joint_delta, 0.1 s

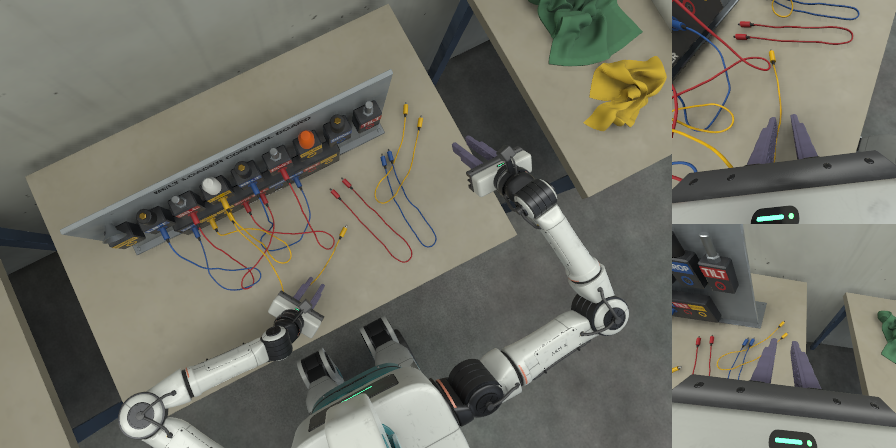R joints 121 90 -100 103 -96 67 15, 527 -504 239, 70 -1 -71, -1 -100 0, 26. L joints 96 31 -111 126 -124 47 51, 396 -24 28, 30 -48 -82, -85 -53 0, 26. Torso joints 306. Base. Camera 389 -86 1284, 10 -6 -99, -46 -89 0

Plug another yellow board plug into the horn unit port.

R500499500499500499499500 L505492530494501505516500
